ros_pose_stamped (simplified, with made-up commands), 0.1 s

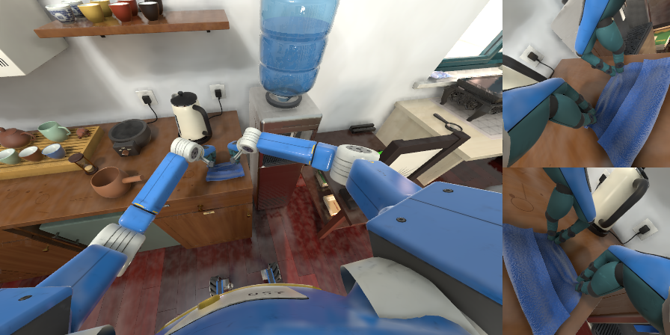R 650 -48 837, 0 0 -100, 91 41 0, 0, tips 16 37 125, 22 50 126, 8 51 126. L 649 63 837, 0 0 -100, -90 44 0, 0, tips 15 -38 125, 21 -50 126, 4 -49 126. Base. Head -12 52. Camera 125 -16 1439, 61 -12 -78, -20 -98 0
right_pose: {position: {x: 0.6504, y: -0.0481, z: 0.8371}, orientation: {x: -0.542, y: -0.840, z: -0.002, w: 0.001}}
right_gripper: {position: 0.0000}
right_thumb: {thumb_x: 0.0159, thumb_y: 0.0365, thumb_z: 0.1254}
right_index: {index_x: 0.0220, index_y: 0.0501, index_z: 0.1256}
right_middle: {middle_x: 0.0080, middle_y: 0.0505, middle_z: 0.1259}
left_pose: {position: {x: 0.6494, y: 0.0631, z: 0.8372}, orientation: {x: -0.531, y: 0.847, z: 0.000, w: 0.002}}
left_gripper: {position: 0.0000}
left_thumb: {thumb_x: 0.0150, thumb_y: -0.0384, thumb_z: 0.1254}
left_index: {index_x: 0.0214, index_y: -0.0504, index_z: 0.1257}
left_middle: {middle_x: 0.0042, middle_y: -0.0488, middle_z: 0.1265}
base: {forward: 0.0000, left: 0.0000, turn_left: 0.000}
head: {pan: -0.202, tilt: 0.899}

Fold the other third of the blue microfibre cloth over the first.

right_pose: {position: {x: 0.6504, y: -0.0491, z: 0.8346}, orientation: {x: -0.542, y: -0.840, z: -0.005, w: -0.007}}
right_thumb: {thumb_x: 0.0192, thumb_y: 0.0695, thumb_z: 0.1107}
right_index: {index_x: 0.0184, index_y: 0.0288, index_z: 0.1157}
right_middle: {middle_x: 0.0054, middle_y: 0.0397, middle_z: 0.1199}
left_pose: {position: {x: 0.6487, y: 0.0643, z: 0.8347}, orientation: {x: -0.531, y: 0.847, z: -0.003, w: 0.005}}
left_thumb: {thumb_x: 0.0188, thumb_y: -0.0709, thumb_z: 0.1105}
left_index: {index_x: 0.0184, index_y: -0.0305, index_z: 0.1163}
left_middle: {middle_x: 0.0047, middle_y: -0.0366, middle_z: 0.1195}
base: {forward: 0.0000, left: -0.0001, turn_left: 0.000}
head: {pan: -0.200, tilt: 0.899}
